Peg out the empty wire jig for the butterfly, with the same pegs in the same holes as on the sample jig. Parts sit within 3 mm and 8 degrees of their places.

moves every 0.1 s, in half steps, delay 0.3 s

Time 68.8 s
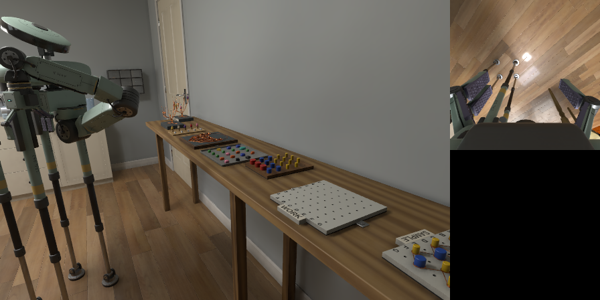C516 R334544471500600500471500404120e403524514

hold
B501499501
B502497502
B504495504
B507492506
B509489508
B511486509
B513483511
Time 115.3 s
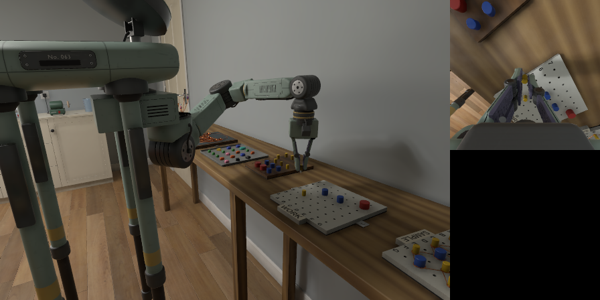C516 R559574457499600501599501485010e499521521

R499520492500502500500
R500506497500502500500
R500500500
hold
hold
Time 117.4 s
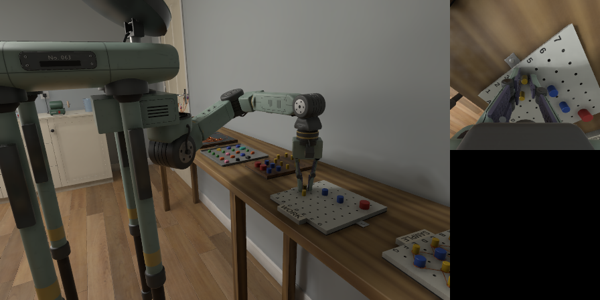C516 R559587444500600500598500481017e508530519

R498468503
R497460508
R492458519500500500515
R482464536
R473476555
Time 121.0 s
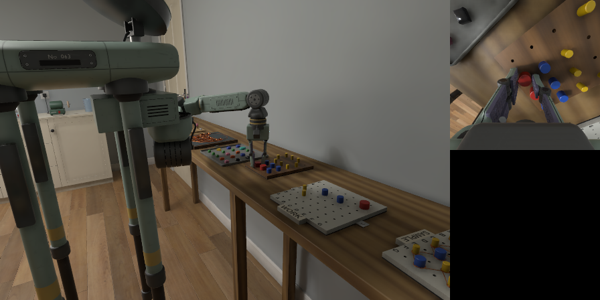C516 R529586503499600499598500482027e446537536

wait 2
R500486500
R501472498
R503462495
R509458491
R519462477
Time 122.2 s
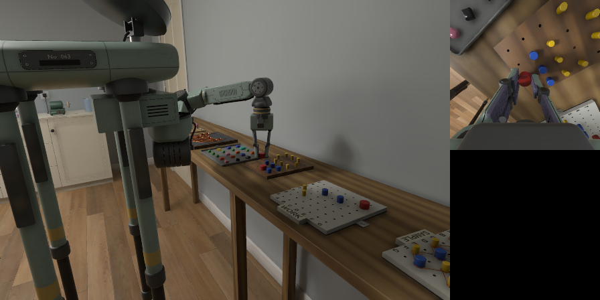C516 R532576499500600499598500482023e453530535

R559498427
R559500427
R559502424
R561502425e589500465
R559506427e592520464
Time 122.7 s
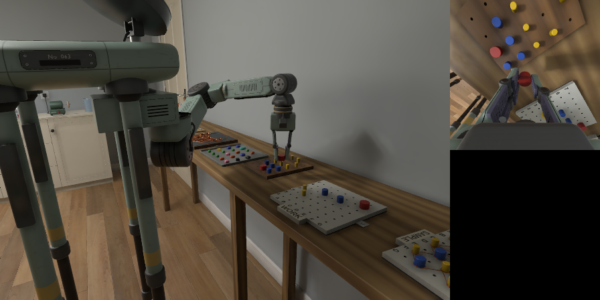C516 R549573478499600500598501482023e477523531

R556512432
R546518442
R537522455
R524530470
R512532484
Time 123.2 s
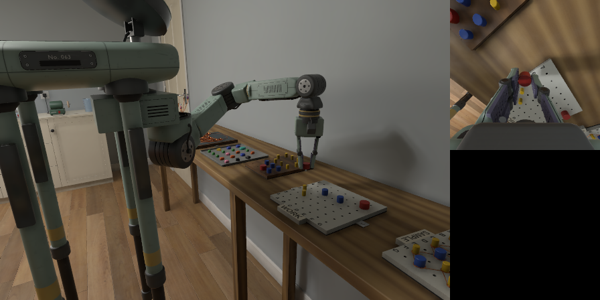C516 R566574458499600500598501482023e501524521

R505520493
hold
hold
R500508500
R500514500
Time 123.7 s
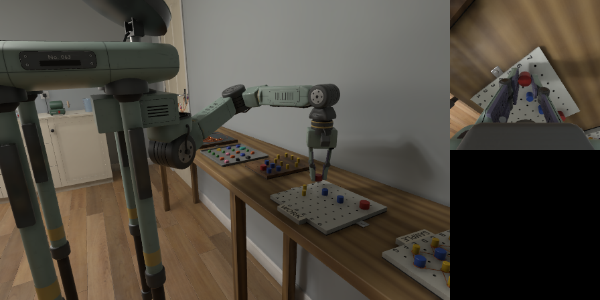C516 R571581451499600500598501482023e509526516

R500516500
R500514500
R500516500
R500516500
R500510500
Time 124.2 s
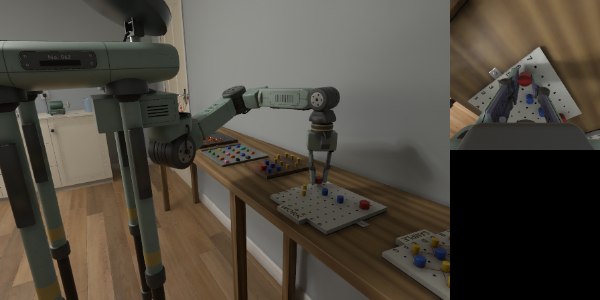C516 R572583451499600499598500482023e510527516

hold
hold
R500502500500502500510
R500502500500502500508
hold
hold
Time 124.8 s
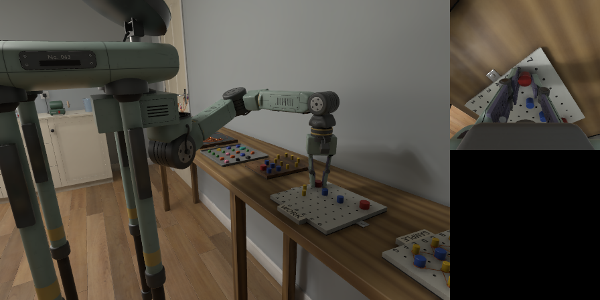C516 R572586451499600499598500482023e510528517

R500492500
R500480500
R499466504
R499460509
R495460521500500500489
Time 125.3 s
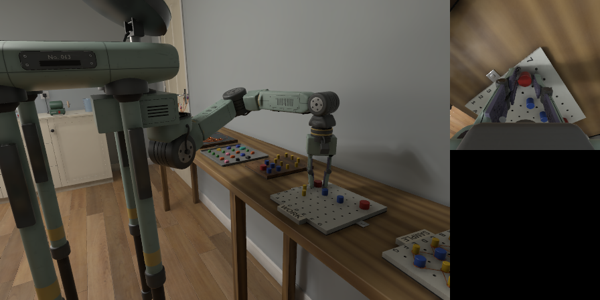C516 R571586451499600499598500481031e510528517

R489466539
R485474558
R483482576
R480488587
R479492588
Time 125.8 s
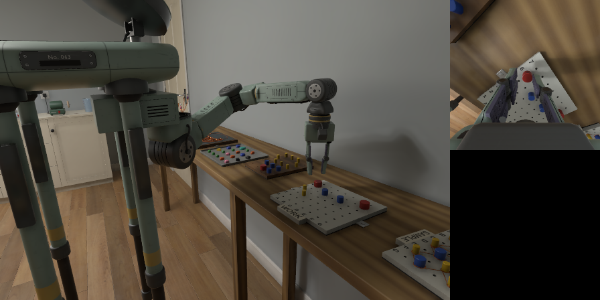C516 R570576456500600499598500481026e506525518

R478496590
R477500594502498501500
R479500591
R479500591
R477500591
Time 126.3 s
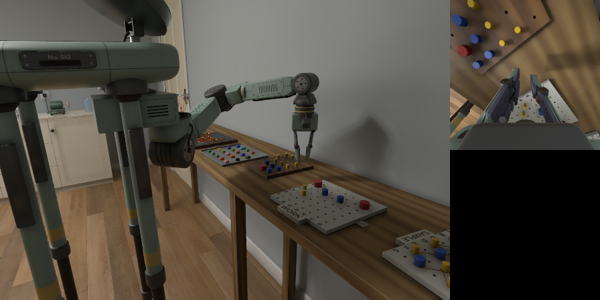C516 R565573479500600499598500481020e490526528

R477502591
R479504588
R479508588
R482514580
R485520566
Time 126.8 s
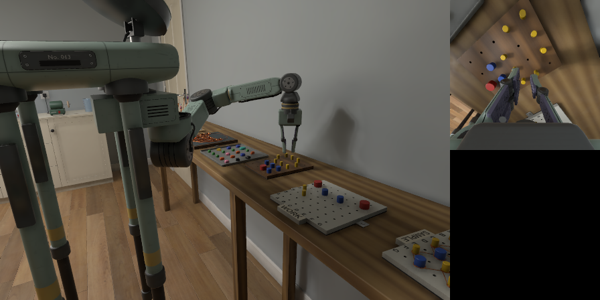C516 R558573504500600499598500482020e475530534

R489526546
R493534527
R496528512
hold
R500502500
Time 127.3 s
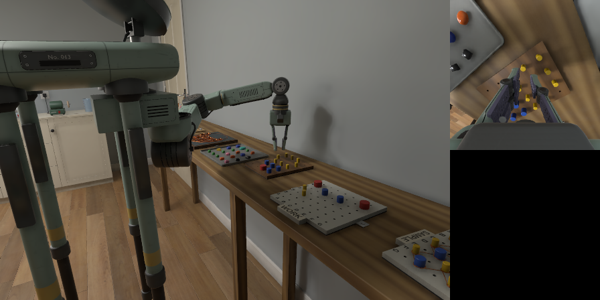C516 R554577524499600499598500482020e466535536

hold
hold
R501510498
R501522498
R501526498
R500520500
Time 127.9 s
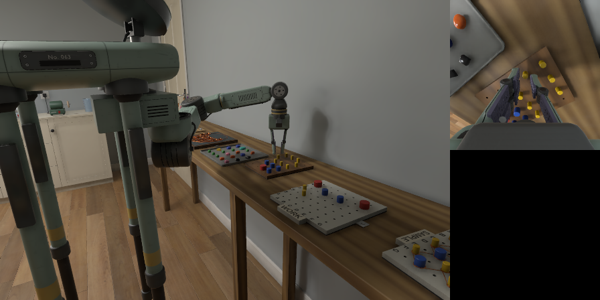C516 R553581526499600500598500482020e465537537

R500510500
hold
hold
R500500500500500500480
hold
